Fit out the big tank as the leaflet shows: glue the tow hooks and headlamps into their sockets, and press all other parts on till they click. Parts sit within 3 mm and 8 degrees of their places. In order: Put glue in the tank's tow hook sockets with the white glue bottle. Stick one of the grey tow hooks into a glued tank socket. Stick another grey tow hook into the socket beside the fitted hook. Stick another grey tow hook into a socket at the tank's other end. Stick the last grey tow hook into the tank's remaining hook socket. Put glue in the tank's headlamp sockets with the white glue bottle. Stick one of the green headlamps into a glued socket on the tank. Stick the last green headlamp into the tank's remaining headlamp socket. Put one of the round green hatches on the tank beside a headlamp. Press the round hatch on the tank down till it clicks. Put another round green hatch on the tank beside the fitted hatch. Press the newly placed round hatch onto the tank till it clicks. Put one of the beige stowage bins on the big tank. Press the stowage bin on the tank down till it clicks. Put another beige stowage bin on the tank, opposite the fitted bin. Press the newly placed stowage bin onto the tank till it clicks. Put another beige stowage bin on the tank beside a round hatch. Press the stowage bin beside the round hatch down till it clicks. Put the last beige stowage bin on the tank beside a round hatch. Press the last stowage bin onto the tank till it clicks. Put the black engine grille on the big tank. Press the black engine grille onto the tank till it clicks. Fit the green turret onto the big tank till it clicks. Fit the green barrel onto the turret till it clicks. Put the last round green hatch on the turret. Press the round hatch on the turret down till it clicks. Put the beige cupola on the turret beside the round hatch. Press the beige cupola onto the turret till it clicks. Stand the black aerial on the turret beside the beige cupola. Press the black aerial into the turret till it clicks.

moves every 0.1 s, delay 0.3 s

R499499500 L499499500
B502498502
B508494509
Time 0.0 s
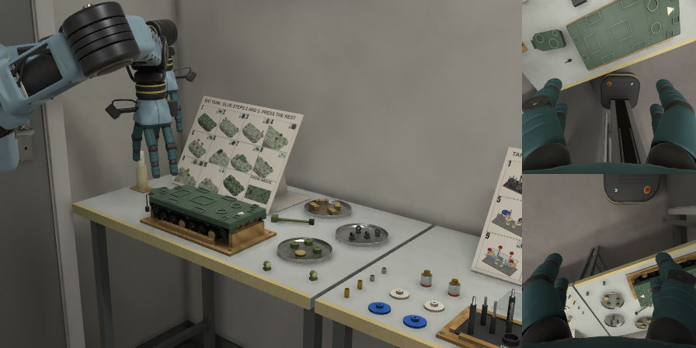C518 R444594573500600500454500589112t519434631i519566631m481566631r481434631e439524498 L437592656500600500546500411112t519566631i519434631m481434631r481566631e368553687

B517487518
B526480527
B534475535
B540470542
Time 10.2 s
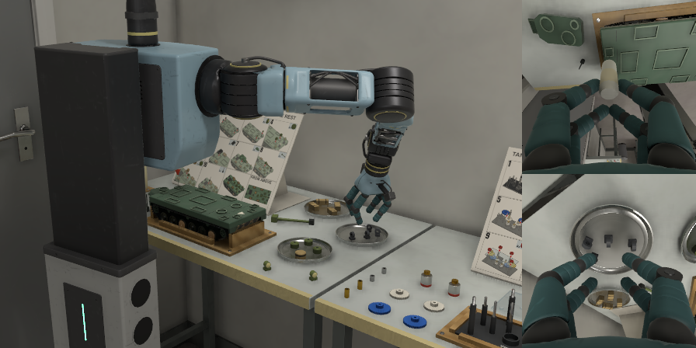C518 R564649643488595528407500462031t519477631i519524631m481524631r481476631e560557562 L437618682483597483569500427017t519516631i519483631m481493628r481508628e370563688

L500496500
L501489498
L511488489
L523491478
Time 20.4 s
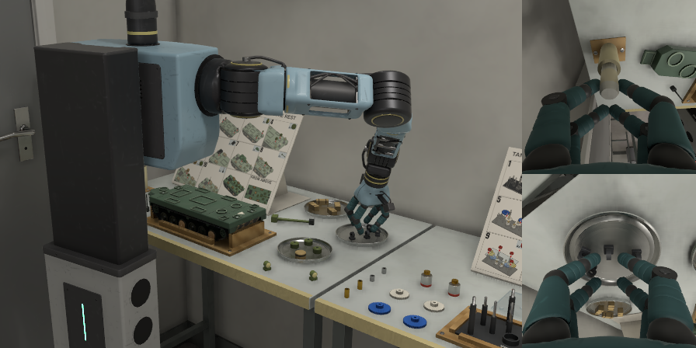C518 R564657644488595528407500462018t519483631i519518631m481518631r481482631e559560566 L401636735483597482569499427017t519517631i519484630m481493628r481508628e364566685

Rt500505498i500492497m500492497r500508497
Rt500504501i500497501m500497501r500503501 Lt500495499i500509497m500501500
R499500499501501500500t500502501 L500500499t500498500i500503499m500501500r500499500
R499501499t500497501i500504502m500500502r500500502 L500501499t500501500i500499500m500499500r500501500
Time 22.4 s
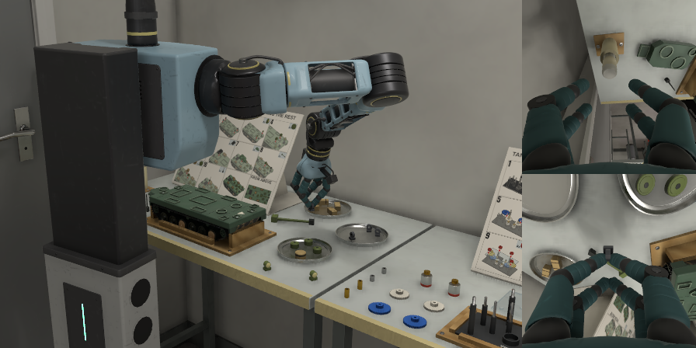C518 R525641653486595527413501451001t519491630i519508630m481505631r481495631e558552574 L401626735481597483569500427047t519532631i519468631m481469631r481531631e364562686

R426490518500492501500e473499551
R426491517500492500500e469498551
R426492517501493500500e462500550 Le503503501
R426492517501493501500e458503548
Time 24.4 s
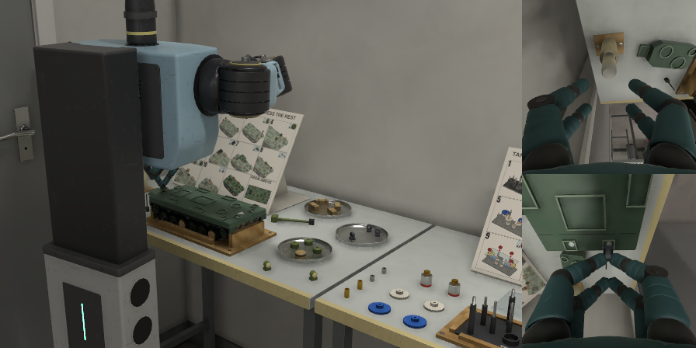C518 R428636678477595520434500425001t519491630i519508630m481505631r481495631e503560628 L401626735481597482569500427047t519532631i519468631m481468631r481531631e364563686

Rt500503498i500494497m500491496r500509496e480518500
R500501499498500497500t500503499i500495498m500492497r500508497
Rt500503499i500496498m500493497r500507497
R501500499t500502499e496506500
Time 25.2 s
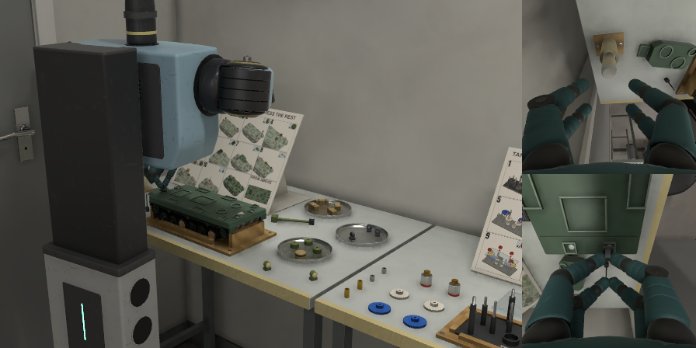C518 R427638678489599510435500424002t519490630i519508630m481506631r481494631e494565629 L401626735481597483569500427047t519532631i519468631m481468631r481531631e364562686

Rm500494498r500506498
hold
hold
hold
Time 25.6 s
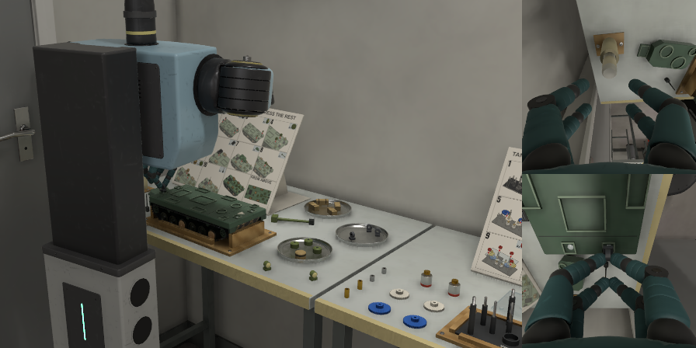C518 R427638678489599510435500424003t519489631i519509630m481506631r481494631e494566628 L401626735481597482569500427047t519532631i519468631m481468631r481531631e364562686

hold
R501499498
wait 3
R500496498
R500493498
hold
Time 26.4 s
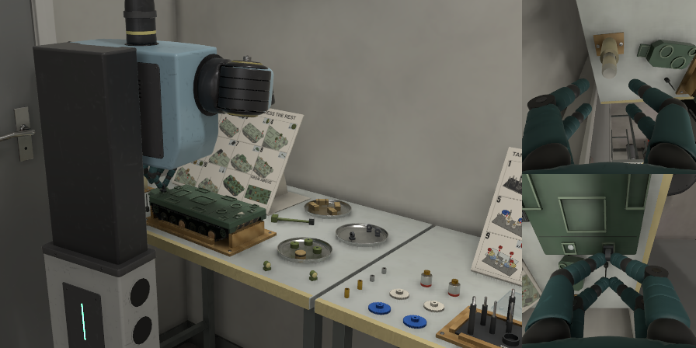C518 R427638678489599510435501424003t519489631i519509630m481506631r481494631e494566628 L401626735481597482569500427047t519532631i519468631m481468631r481531631e364562686

R501496499
hold
hold
hold
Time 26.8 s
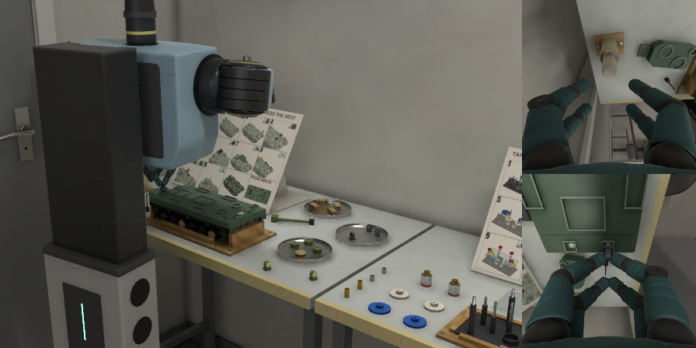C518 R427637678489599510435501424003t519489631i519509630m481506631r481494631e494565629 L401626735481597482569500427047t519532631i519468631m481468631r481531631e364562686

hold
R502500498 L503499499500501500500 B500500502
R505500498500501500500 L508499500500502500500 B500500506
R509499499500502500500 L514499501500502500500 B500500511
R512499499500504500500 L519499502500503500500 B500500515
R514499499500504500500 L522499502500504500500 B500500518
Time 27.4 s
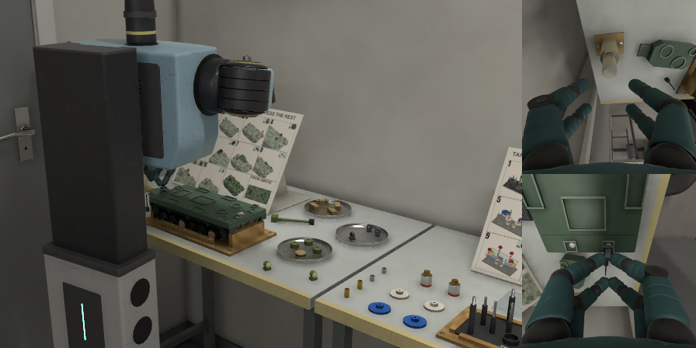C518 R427637678489599510435500424003t519489631i519509630m481506631r481494631e494565629 L401626735481597482569500427047t519532631i519468631m481468631r481531631e364562685

R516500499500505500500 L525499502500505500500 B500500519
R517499499499505500500 L527499503501505500500 B500500521
R518499499499505500500 L528499503501505500500 B500500521
R517499498500504500500 L527499503501505500500 B500500520
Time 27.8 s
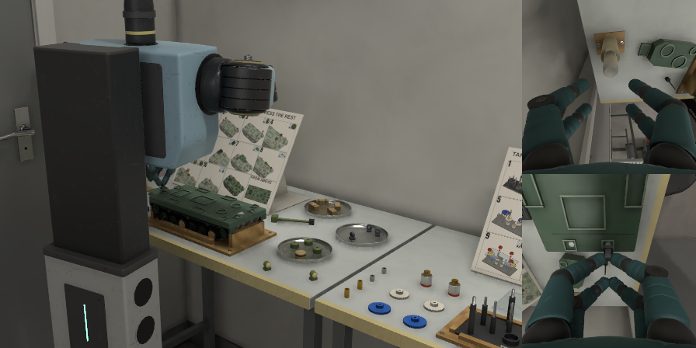C518 R427637678489599510436501423003t519489631i519509630m481506631r481494631e496565631 L400626735481597482569500428047t519532631i519468631m481468631r481531631e364563685

R516500499500504500500 L525499502500504500500 B500500518
R514500499500504500500 L521499502500504500500 B500500516
R511499499 L516499501 B500500512
R507499499500502500500 L511499500501502500500 B500500508
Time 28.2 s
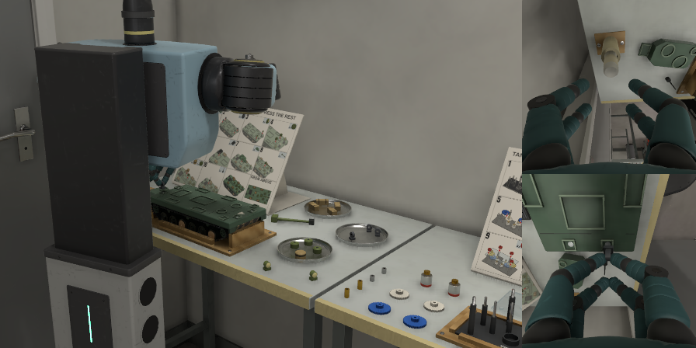C518 R427637678489599510436500423003t519489631i519509630m481506631r481494631e497564635 L400626735481597482569500428047t519532631i519468631m481468631r481531631e366564683

R504499499
hold
hold
hold
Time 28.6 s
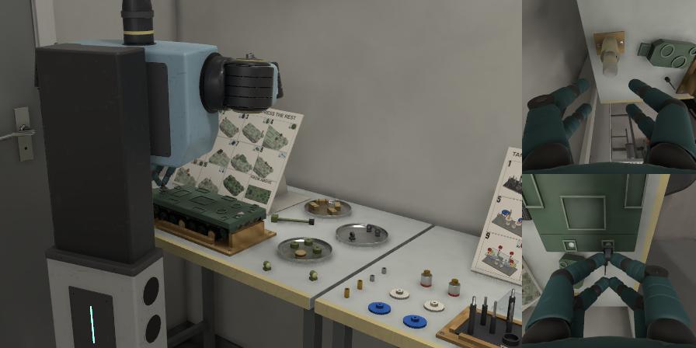C518 R427637678489599510436500424003t519489631i519509630m481506631r481494631e499564637 L401626735481597482569500428047t519532631i519468631m481468631r481531631e367564682

R501502498501500500500
R501504498501501499500
R501504498500501498500
R501503498499501497500
R500503499
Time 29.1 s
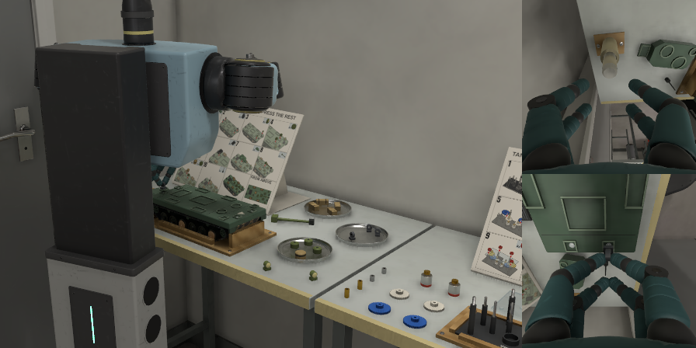C518 R427637678489599510435500424003t519489631i519509630m481506631r481494631e499564637 L401626735481597483569500427047t519532631i519468631m481468631r481531631e367564682

R500503500
R499503500
R499503500
R499502500501500501500
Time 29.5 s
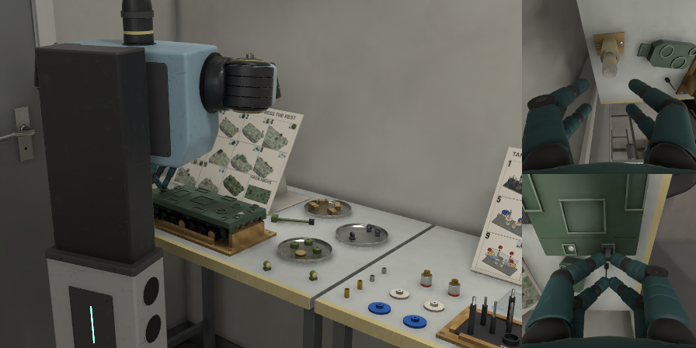C518 R427639678492599509435501424003t519489631i519509630m481506631r481494631e497564637 L401626735481597483569500427047t519532631i519468631m481468631r481531631e367564682

R501502499502500502500
R504503497504500504500
R506504494505500505500
hold
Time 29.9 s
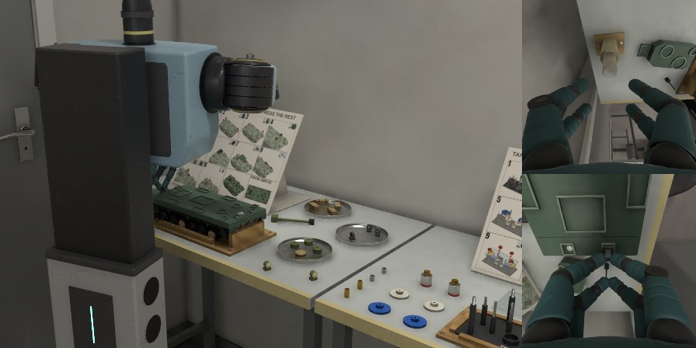C518 R427640678491599510435501424003t519489631i519509630m481506631r481494631e496565637 L401626735481597483569500427047t519532631i519468631m481468631r481531631e367564682

R503502496502500503500
R501501498t500503499i500497499
hold
hold
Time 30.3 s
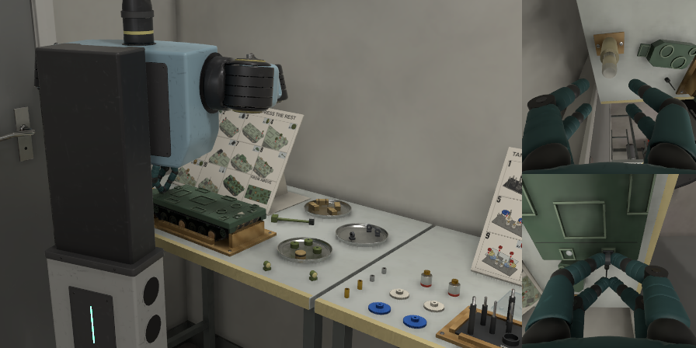C518 R428641677486598514434502424002t519490631i519508630m481506631r481494631e501566637 L401626735481597483569500427047t519532631i519468631m481468631r481531631e367564682

hold
R501501499t500501500i500499500m500497499r500503499
R501502499t500499500i500499500m500501500r500499500
R501501499t500498500i500502500m500502500r500498500
R502499498t500495500i500505500m500504500r500496500
R508490497500499500500t500489500i500512500m500513499r500487499
R518481496500498500500t500484500i500518500m500516499r500484499
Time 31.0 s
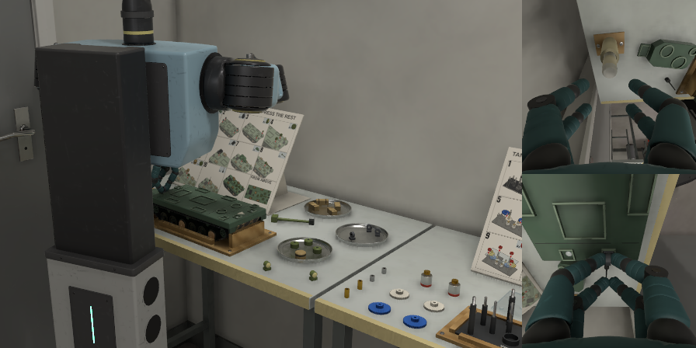C518 R428641677486598515434501424002t518490631i519509630m481507632r481493632e502566636 L401626735481597483569500427047t519532631i519468631m481468631r481531631e367564682

R538479492500495501500t500491501i500512501
R557485488501493501500i500505501m500507500r500493500
R570492485501491501500t500501500
R575497484500491501500
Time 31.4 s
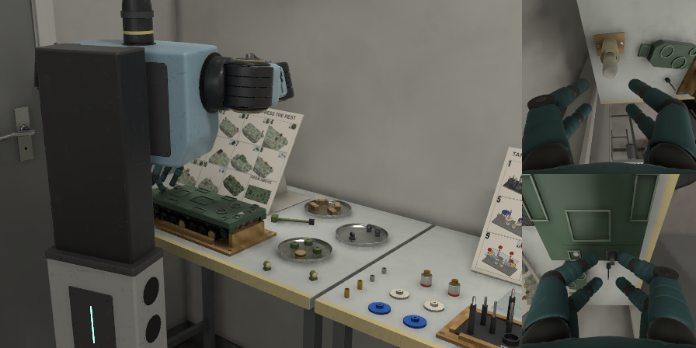C518 R432637677485598514436502424028t518477631i519521630m481519631r481481631e505564636 L401626735481597482569500427047t519532631i519468631m481468631r481531631e367564682

R576500484500490501500
R576502484500490501500
R575503484500490501500e551496454
R576504484500491501500e545495452
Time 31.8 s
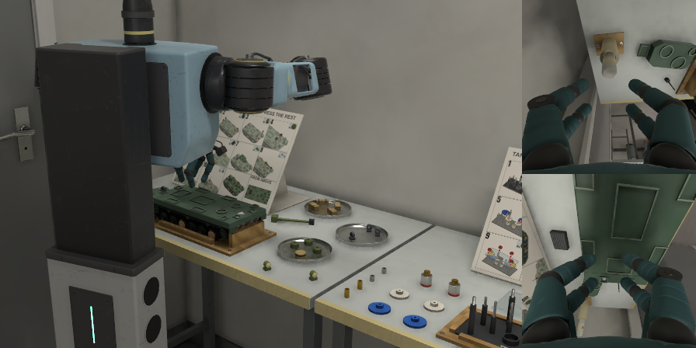C518 R455634672482597514444502417031t518477631i519524631m481524631r481476631e526560629 L401626735481597483569500427047t519532631i519468631m481468631r481531631e367564682

R576505484500491501500e539496450
R576506484499491501500e533498450
R576506484499491501500e526499453
R575508484500491501500
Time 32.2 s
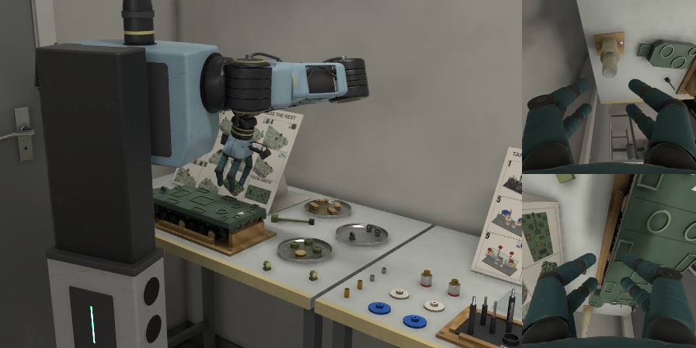C518 R482636667479597513454502411031t518477631i519524631m481524631r481476631e545559613 L401626735481597482569500427047t519532631i519468631m481468631r481531631e367564682

R575508484500491501500
R574508484500491501500
R574508484500491501500
R574510485500491501500
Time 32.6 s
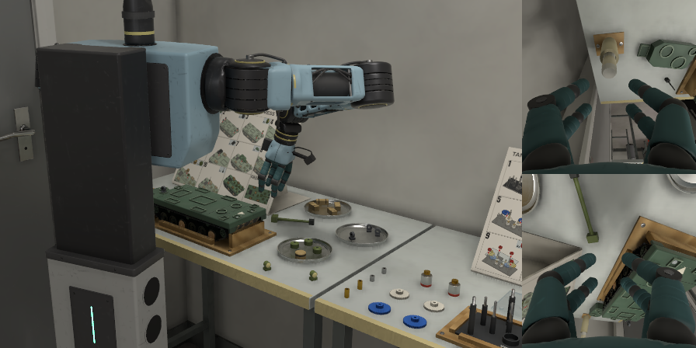C518 R508638662475596510464501407031t518477631i519524631m481524631r481476631e556558595 L401626735481597483569500427047t519532631i519468631m481468631r481531631e367564682

R574511485500491501500
R573512485500491501500
R569513486500491501500e499505499
R563514487500492501500e498506508
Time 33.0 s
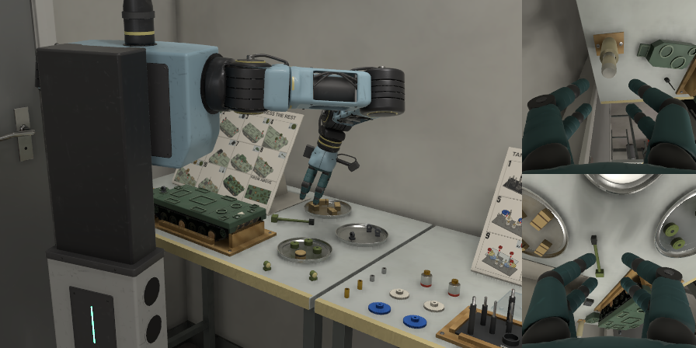C518 R535641657472596508474500403031t518477631i519523631m481524631r481476631e560560583 L401626735481597483569500427047t519532631i519468631m481468631r481531631e367564682

R548515490500493500500
R533515492
R517510496501497499500
hold
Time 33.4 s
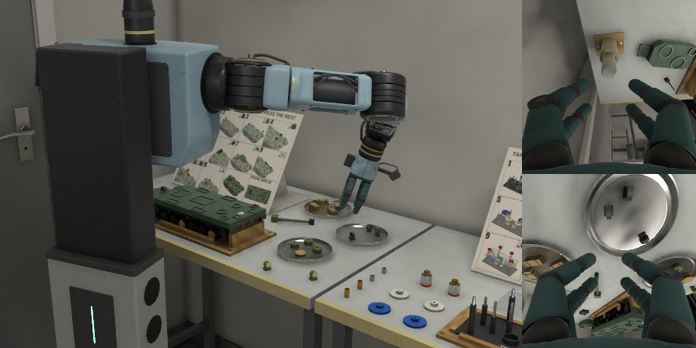C518 R559646652469595504484499401031t518477631i519524631m481524631r481476631e560562581 L401626735481597483569500427047t519532631i519468631m481468631r481531631e367564682

hold
hold
hold
hold
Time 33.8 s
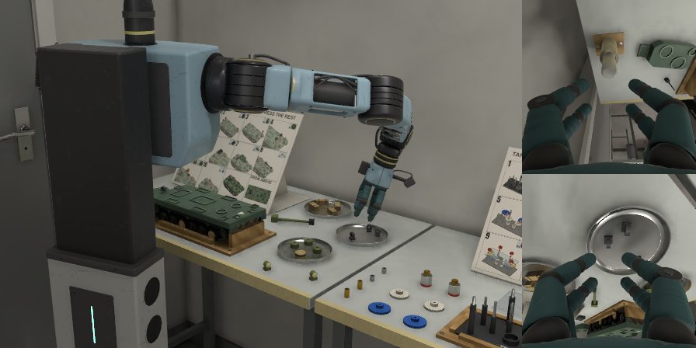C518 R565650651469595504488500401031t518477631i519524631m481524631r481476631e559564583 L401626735481597483569500427047t519532631i519468631m481468631r481531631e367564682

R499499500
R498499501
hold
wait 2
R499510499t500504500i500495500m500495500r500505500
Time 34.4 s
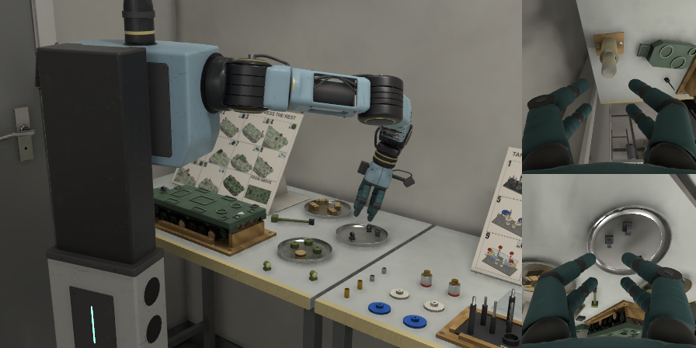C518 R565649651469595504488500401031t518477631i519524631m481524631r481476631e559564583 L401626735481597483569500427047t519532631i519468631m481468631r481531631e367564682

R499519499t500505500
R499524499i500495500m500495500r500505500
R499521498500501500500t500505500i500494500m500495500r500505500
R499514499t500505500i500495500m500495500r500505500
Rt500505500i500495500m500495500r500505500
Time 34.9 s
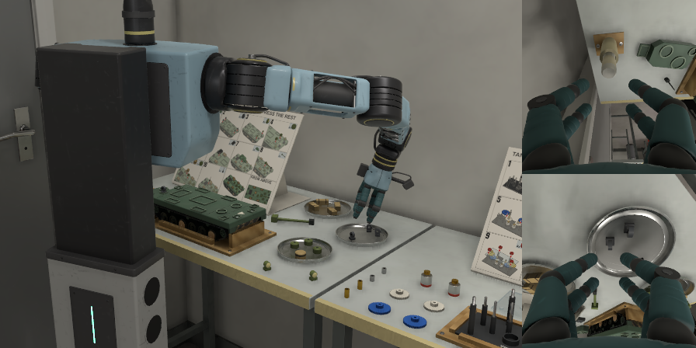C518 R565652652469595504488500401025t518480631i519520631m481521631r481479631e559565585 L401626735481597483569500427047t519532631i519468631m481468631r481531631e367564682

R499501499t500505500i500495500m500495500r500505500
Rt500505500i500495500m500495500r500505500
Rt500505500i500495500m500495500r500505500
Rt500505500i500494500m500495500r500505500
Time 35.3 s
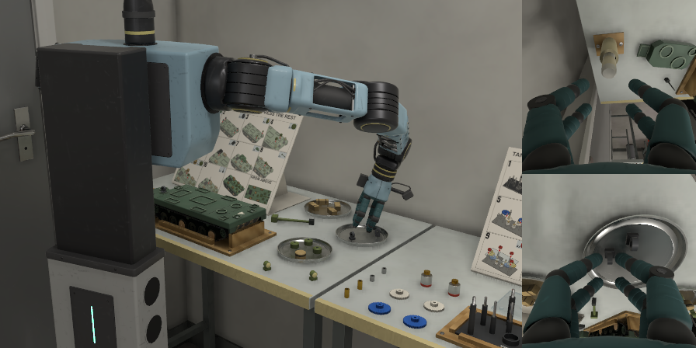C518 R565658651469595504487500401013t518485631i519515631m481515631r481485631e558568586 L401626735481597483569500427047t519532631i519468631m481468631r481531631e367564682

Rt500501500i500497500m500495500r500505500
R498498499t500499500i500500499m500495500r500505500
R489490502500501500500t500504498i500494497m500496498r500504498
R476480506500503500500t500508496i500488494m500491495r500509495
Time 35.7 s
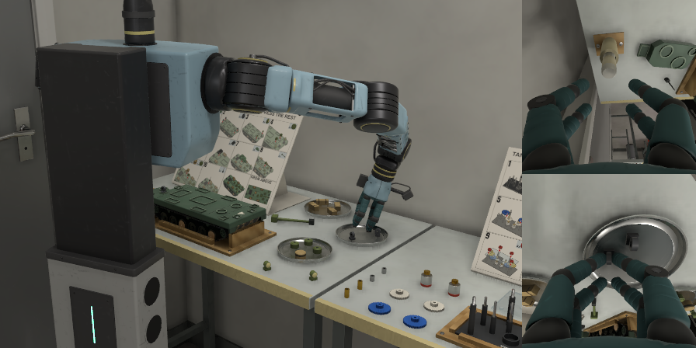C518 R565658651469595504487500401003t518491631i519510632m481510631r481490631e558568586 L401626735481597483569500427047t519532631i519468631m481468631r481531631e367564682

R457475512500506500500t500512495i500482492m500485492r500515492
R440475516500508500500t500510496i500484493m500487493r500513493
R430478519500509500500t500511496i500483492m500486493r500514493
R426480520500509501500e498490514
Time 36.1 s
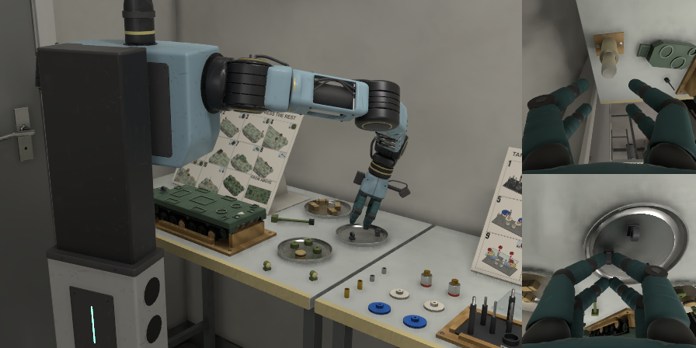C518 R561656652469595504486500401001t518491631i519509631m481506631r481494631e558567585 L401626735481597483569500427047t519532631i519468631m481468631r481531631e367564682

R425482520500509501500
R424484520500510501500
R424485520500510501500
R424486521500510501500
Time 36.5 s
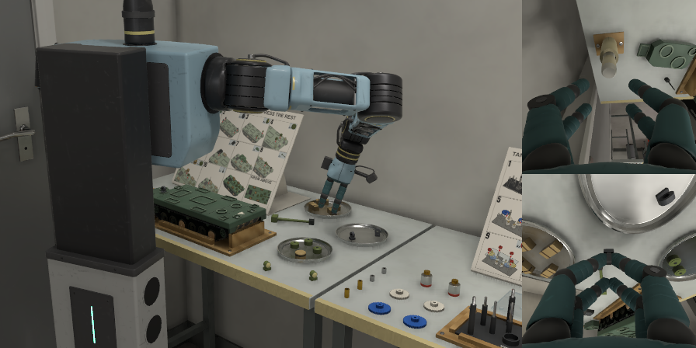C518 R539648659471595508476500403000t518493631i519508631m481506630r481494630e559563585 L401626735481597483569500427047t519532631i519468631m481468631r481531631e367564682

R424487521500510501500
R424488520500510501500e478497544
R424489520500510501500e473497546
R425489520501510501500e466497549
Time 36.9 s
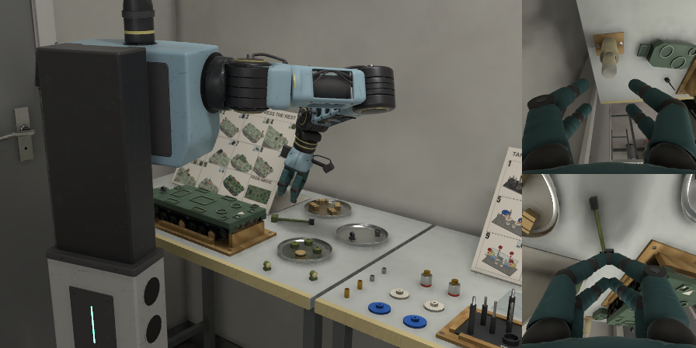C518 R513642666472595511464500407000t518493631i519508631m481506630r481494630e556560595 L401626735481597483569500427047t519532631i519468631m481468631r481531631e367564682

R424490520501510500500
R425491520501510500500
R424492521500510501500
R425494520500510501500
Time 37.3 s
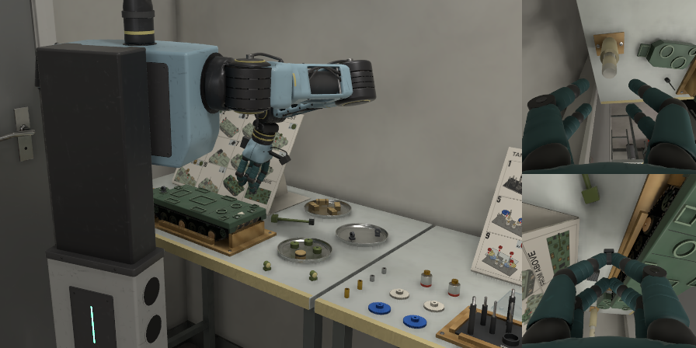C518 R486639674473595514453499412000t518493631i519508631m481506630r481494630e547559611 L401626735481597483569500427047t519532631i519468631m481468631r481531631e367564682

R427496520501510501500
R433499518501509500500
R447503513501508500500
R463506509
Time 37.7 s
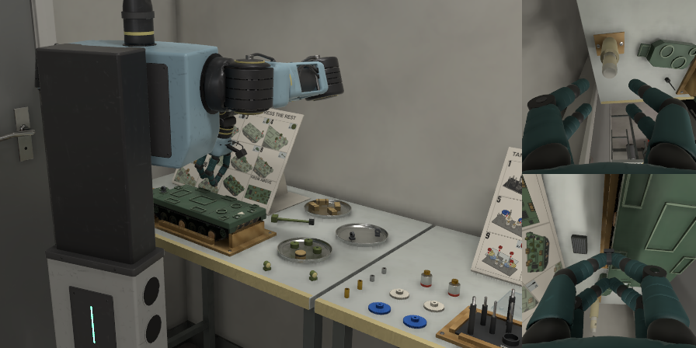C518 R459636682475595516443499418000t518493631i519508631m481506630r481494630e530560627 L401626735481597483569500427047t519532631i519468631m481468631r481531631e367564682

R481505505501503501500
hold
hold
R501500499
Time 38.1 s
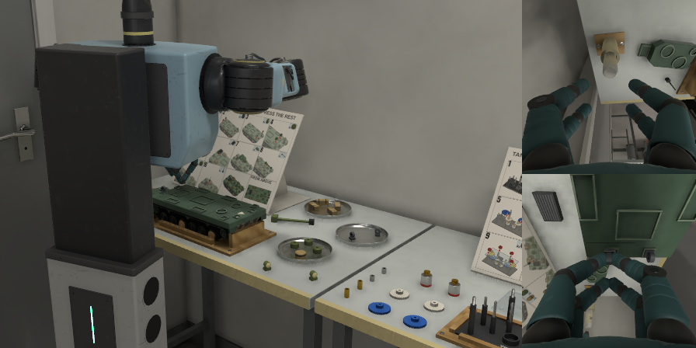C518 R439637687477595519436500424000t518493631i519508631m481506630r481494630e512563635 L401626735481597483569500427047t519532631i519468631m481468631r481531631e367564682

R501500499501500500500
hold
hold
hold
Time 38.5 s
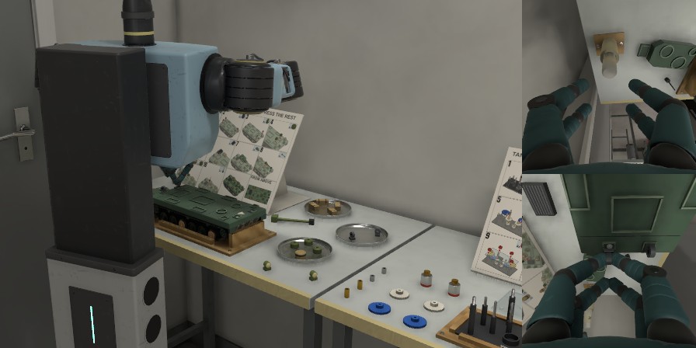C518 R437638688476595519435499424000t518493631i519508631m481506630r481494630e510563635 L401626735481597483569500427047t519532631i519468631m481468631r481531631e367564682

hold
R501499498
R502499497
hold
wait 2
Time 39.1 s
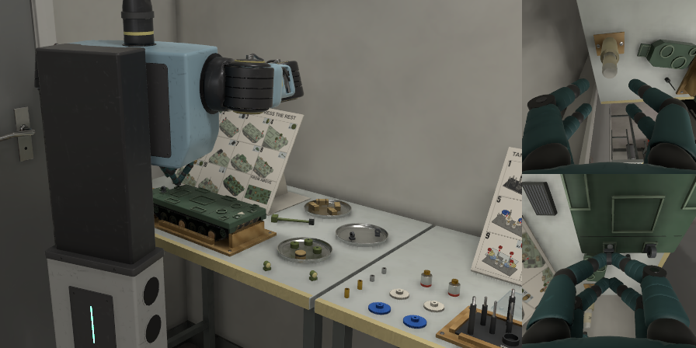C518 R437638688477595520435500424000t518493631i519508631m481506630r481494630e510563635 L401626735481597483569500427047t519532631i519468631m481468631r481531631e367564682

R500501500494500495500
R499503501489500490500t500508497i500486494m500490495r500510495
R498503500489500489500t500506497i500488495m500492496r500508496
R498503499492500492500t500505498i500490496m500493497r500507497
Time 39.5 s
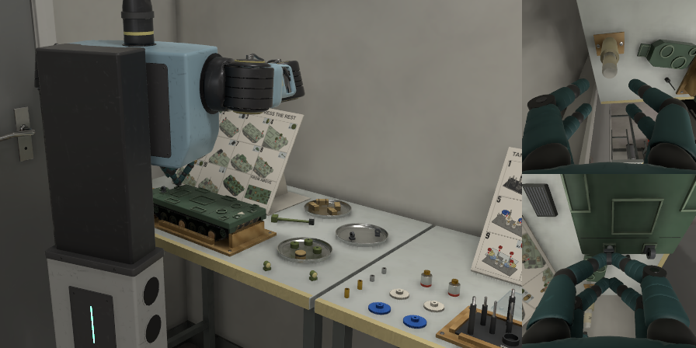C518 R437638688477595520435500424000t518493631i519508631m481506630r481494630e511563635 L401626735481597483569500427047t519532631i519468631m481468631r481531631e367564682

R499502499496500495500i500491496m500494497r500506497
R500502499t500504499i500492497m500495498r500505498
R499502499t500504498m500496498r500504498
R499503500i500493497
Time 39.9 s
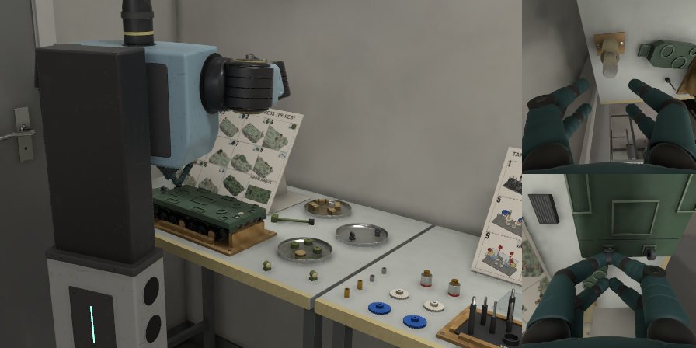C518 R437639688487599509435498424000t518492631i519508631m481506630r481494630e502564637 L401626735481597483569500427047t519532631i519468631m481468631r481531631e367564682

R499503500502500502500t500504498
R501502499503500504500m500496498r500504498
R503501497506500506500
R505500496507500508500m500497499r500503499
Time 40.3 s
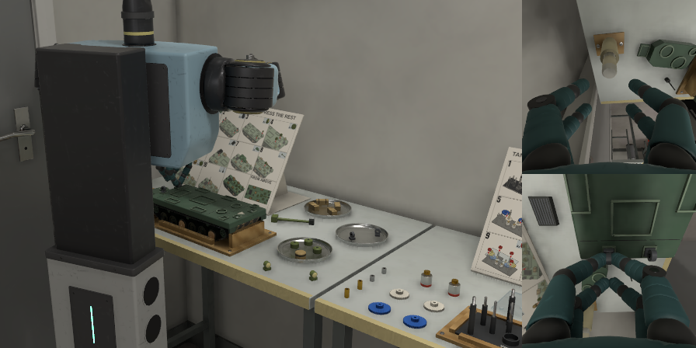C518 R437640688489599507435498424001t518492631i519508631m481506630r481494630e499564637 L401626735481597483569500427047t519532631i519468631m481468631r481531631e367564682

R504501496506500507500i500493498
hold
Rt500503499
Ri500493497
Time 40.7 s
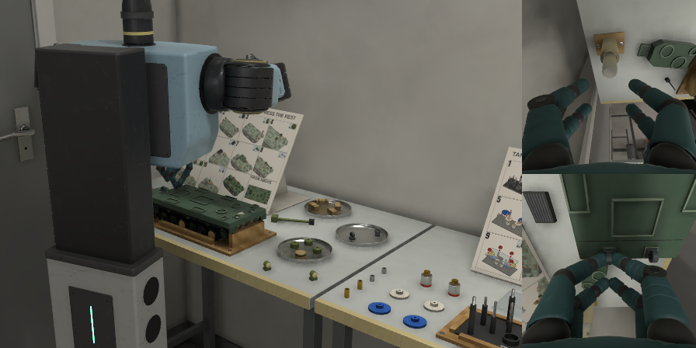C518 R437641688483598513435499424001t518492631i519509631m481506630r481494630e504565636 L401626735481597483569500427047t519532631i519468631m481468631r481531631e367564682

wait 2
R501502498t500502499i500497498m500498499r500502499
R501503498t500499500i500500501m500500499r500500499
R501502498t500498500i500502500m500502500r500498500
R502500498t500495500i500504500m500504500r500496500
R508491496500499500500t500489501i500512500m500511501r500489501
R517482493500498500500t500483500i500518500m500515501r500485501e518486497
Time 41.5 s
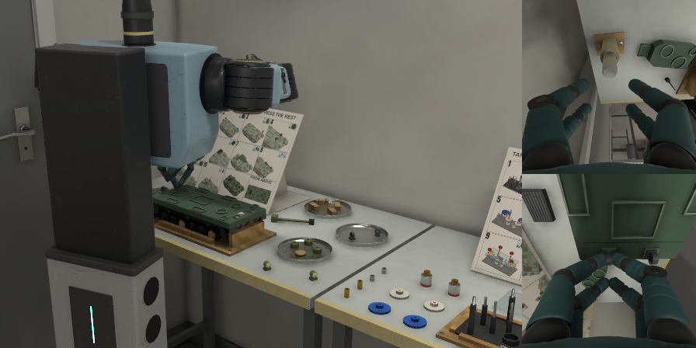C518 R437641688480597515435498424002t518491631i519509631m481507630r481493630e507565636 L401626735481597483569500427047t519532631i519468631m481468631r481531631e367564682

R537481487500495500500t500489500i500514499
R555487481501493500500t500496500i500506500
R568495477501492501500
R572500475500491501500i500498500
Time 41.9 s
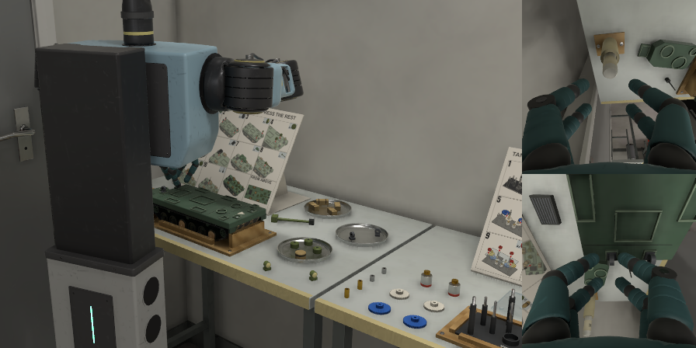C518 R441637687480597515436498423028t518478631i519522631m481518631r481482631e510563635 L401626735481597482569500427047t519532631i519468631m481468631r481531631e367564682

R573503475500491501500
R573504474500491500500
R572505474500491500500
R572506474500491500500e539497454
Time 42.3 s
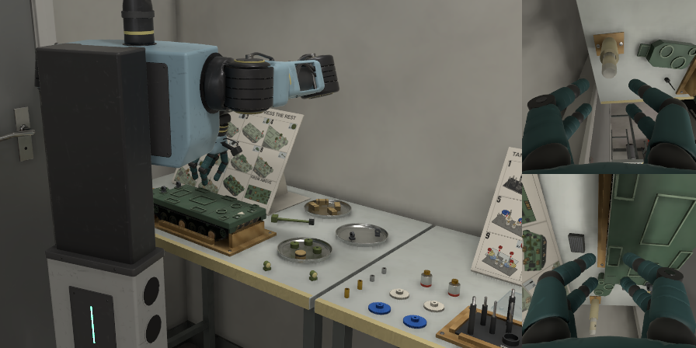C518 R464635679477596514444499417032t518476631i519524631m481523631r481477631e530559627 L401626735481597482569500427047t519532631i519468631m481468631r481531631e367564682

R572507475500491500500
R573507475500491500500
R573508475500491500500
R572509474500491501500
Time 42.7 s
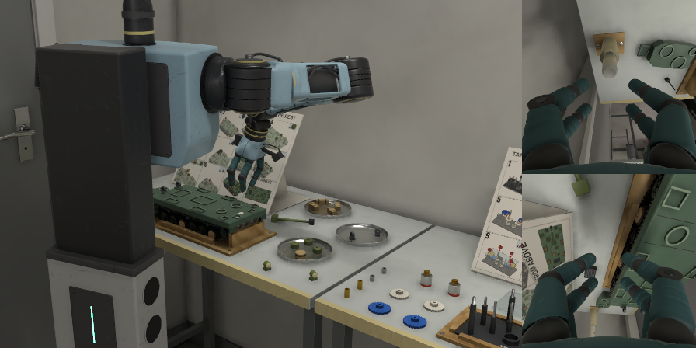C518 R489637671475596513453499412031t518477631i519524631m481523631r481477631e547558611 L401626735481597482569500427047t519532631i519468631m481468631r481531631e367564682

R572509475500491501500
R572509475500491500500
R571509475500491500500
R570510475500491500500e505500476
